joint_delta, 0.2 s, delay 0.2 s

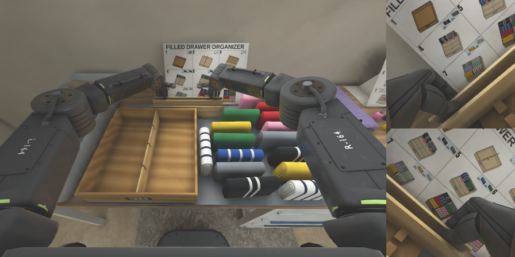R joints 90 12 -112 51 75 -46 52, 720 -89 80, 0 0 -100, 100 0 0, 0, tips 13 31 105, 18 43 106, 3 44 105, -11 44 103, -23 42 92. L joints 85 20 -98 54 67 -50 45, 721 142 79, -1 0 -100, -100 1 1, 1, tips 12 -31 105, 18 -44 105, 3 -45 105, -11 -44 102, -24 -43 92. Torso joints 679. Base. Head 0 50. Camera 132 0 549, 63 0 -77, 0 -100 0

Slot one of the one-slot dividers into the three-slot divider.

R549513502530530466490499t502519493i499493497m500497499r500497499l500499500 L539513518527515455493499t502482493i499507497m500502499r501503499l501502499 T501 B500500500
